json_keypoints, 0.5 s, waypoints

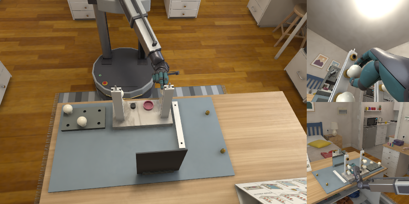R 797 265 170, 99 0 -13, 12 -20 97, 36, tips 15 18 122, 24 68 123, 6 69 124, -8 28 64, -17 31 56. Base. Camera 1414 148 973, -56 6 -83, 4 100 5
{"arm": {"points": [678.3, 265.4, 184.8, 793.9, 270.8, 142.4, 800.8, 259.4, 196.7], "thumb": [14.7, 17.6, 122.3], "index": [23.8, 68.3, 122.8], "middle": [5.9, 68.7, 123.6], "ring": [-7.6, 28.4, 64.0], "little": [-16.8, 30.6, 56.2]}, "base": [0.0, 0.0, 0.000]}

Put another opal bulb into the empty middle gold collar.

{"arm": {"points": [679.5, 245.8, 181.8, 794.3, 281.1, 161.8, 800.8, 241.9, 172.5], "thumb": [17.6, 43.7, 115.2], "index": [22.1, 56.4, 120.0], "middle": [5.8, 55.1, 118.3], "ring": [-7.8, 28.6, 62.5], "little": [-16.3, 30.6, 56.9]}, "base": [0.0, -0.1, 0.000]}
